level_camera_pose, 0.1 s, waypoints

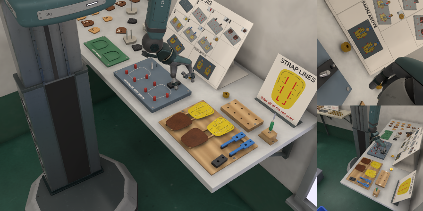R 115 925 1145, 20 94 -27, 81 0 59, 42, tips 15 8 124, 15 86 125, 6 44 74. Base. Camera 1823, 1 67 74, 100 -2 0
R529731536520594473581500559042t500500500i500500500m500500500 B500500500

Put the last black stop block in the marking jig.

R529731536519595474581500558043t500499500i500501500 B550500500
